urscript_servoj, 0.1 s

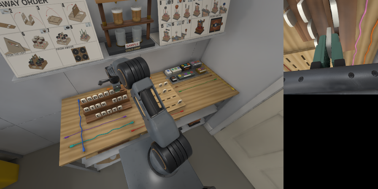R joints -10 48 82 -1 46 -80, 602 97 156, 7 0 -100, 100 1 7, 7. Torso joints 543. Base. Camera 9 138 804, 57 -24 -79, -38 -92 0
servoj([-0.1801, 0.8347, 1.4300, -0.0133, 0.8103, -1.3923])
rq_move(235)
set_torso([0.543])
set_base([0.000, 0.000, 0.0000])

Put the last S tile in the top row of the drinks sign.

servoj([-0.1769, 0.8695, 1.3816, -0.0132, 0.8242, -1.3958])
rq_move(254)
set_base([0.000, 0.000, -0.0003])
